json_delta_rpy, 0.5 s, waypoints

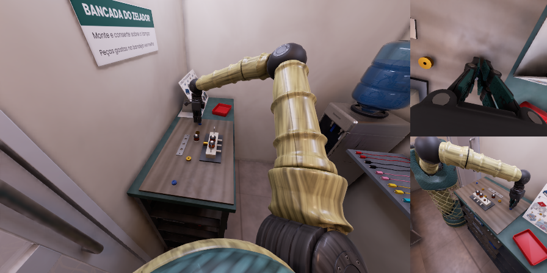R 835 -469 50, 0 0 -100, 73 -69 0, 8. Head -34 38. Camera 122 -49 545, 65 -44 -61, -56 -83 0

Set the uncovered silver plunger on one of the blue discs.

{"arm": {"position": {"x": -0.1, "y": -0.6, "z": -1.1}, "rotation": {"roll": 0.3, "pitch": -0.3, "yaw": 0.1}, "grip": 0.21}, "head": {"pan": 0.1, "tilt": 0.0}}
